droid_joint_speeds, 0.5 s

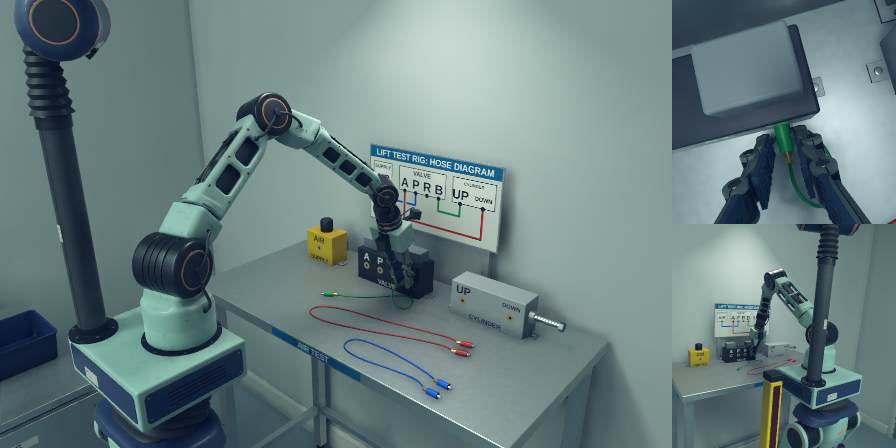R joints -16 48 -29 90 42 33 -34, 673 -36 64, 33 0 -94, 0 -100 0, 23. Torso joints 418. Base. Camera -440 -867 738, 67 65 -35, 69 -72 -2

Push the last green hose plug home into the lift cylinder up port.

[0.02, -0.19, 0.04, 0.13, -0.07, 0.04, -0.17, 0.79, 0.000, -0.001, 0.000, 0.000]
